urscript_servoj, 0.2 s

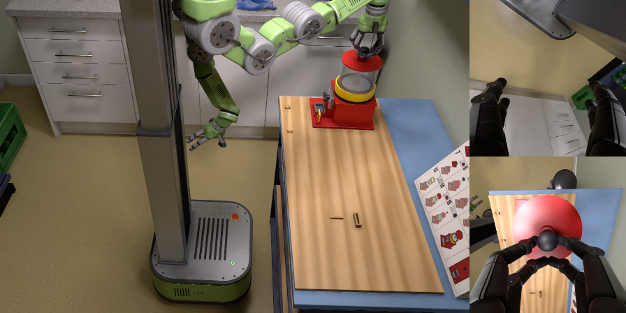R joints -35 48 42 17 50 -134 84, 573 153 1148, 2 3 -100, 100 2 2, 24, tips 18 -20 146, 18 20 147, -18 6 142, -18 -6 142. L joints -3 -40 41 25 147 63 -151, -2 257 611, -44 24 -87, -80 -55 25, 126, tips 18 74 147, 18 -74 147, -18 -74 147, -18 74 147. Torso joints 831. Base. Camera 176 -1183 1939, -2 71 -70, 100 4 1
servoj([-0.6137, 0.8426, 0.7414, 0.2909, 0.8737, -2.3320, 1.4601]) # right
rq_move(206) # right
set_thumb([0.018, -0.020, 0.146]) # right
set_index([0.018, 0.020, 0.147]) # right
set_middle([-0.018, 0.006, 0.142]) # right
set_ring([-0.018, -0.006, 0.142]) # right
servoj([-0.0487, -0.7006, 0.7077, 0.4347, 2.5699, 1.0958, -2.6276]) # left
rq_move(0) # left
set_thumb([0.018, 0.074, 0.147]) # left
set_index([0.018, -0.074, 0.147]) # left
set_middle([-0.018, -0.074, 0.147]) # left
set_ring([-0.018, 0.074, 0.147]) # left
set_torso([0.831])
set_base([0.000, 0.000, 0.0000])

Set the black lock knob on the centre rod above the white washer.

servoj([-0.6322, 0.7936, 0.8054, 0.2839, 0.8657, -2.3462, 1.9718]) # right
rq_move(237) # right
set_thumb([0.018, -0.006, 0.141]) # right
set_index([0.018, 0.002, 0.139]) # right
set_middle([-0.018, 0.001, 0.140]) # right
set_ring([-0.018, -0.002, 0.140]) # right
servoj([-0.0496, -0.6987, 0.7035, 0.4378, 2.5698, 1.0976, -2.6281]) # left
set_base([0.000, 0.000, -0.0001])
